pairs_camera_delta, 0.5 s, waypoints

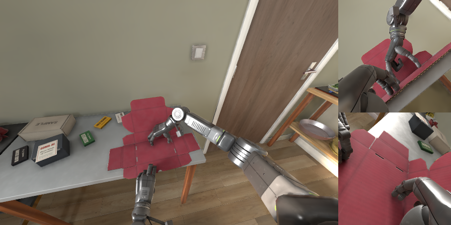R -50 168 704, -3 76 65, -100 4 -9, 79, tips 15 -2 124, 24 92 126, 6 93 125, -10 40 66, -21 39 60. L -79 292 592, 0 -2 100, -8 100 2, 41, tips 15 -19 124, 23 -75 125, 6 -76 125, -10 -40 66, -22 -39 60. Base. Head -14 37. Camera 1391, 1 -78 -63

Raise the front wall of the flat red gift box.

R: position x=+3 y=+13 z=+10 rotation rx=-0.2 ry=+0.6 rz=-0.6 grip=+2 thumb thumb_x=-1 thumb_y=+2 thumb_z=+1 index index_x=-1 index_y=+5 index_z=-1 middle middle_x=+0 middle_y=+2 middle_z=+1 ring ring_x=+0 ring_y=+0 ring_z=+0 little little_x=+1 little_y=-1 little_z=+0 | L: position x=+16 y=-18 z=-6 rotation rx=-2.1 ry=-1.7 rz=-1.5 grip=-11 thumb thumb_x=+0 thumb_y=-8 thumb_z=-1 index index_x=+0 index_y=+4 index_z=+0 middle middle_x=+0 middle_y=+4 middle_z=-1 ring ring_x=+0 ring_y=+0 ring_z=-2 little little_x=+0 little_y=+0 little_z=-2 | base forward=+0 left=+0 turn_left=+0.0
